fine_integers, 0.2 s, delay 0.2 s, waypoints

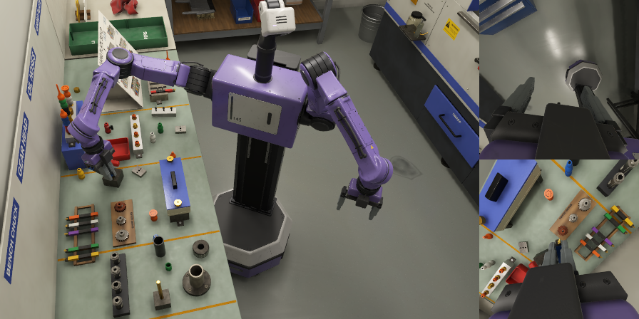R 508 -394 195, 3 26 -96, 99 -13 0, 11. L 380 430 245, 0 0 -100, 0 -100 0, 94. Base. Camera 1218 253 1351, -62 -17 -76, -32 94 6
50785,-39394,19465,-22212,-19431,-2977,1146,38017,43007,24533,-31413,3,5,9400,0,0,0

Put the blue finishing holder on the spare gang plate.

50745,-39347,19511,-22220,-19422,-2966,47,38005,43018,24524,-31417,3,1,9400,-701,4,-128
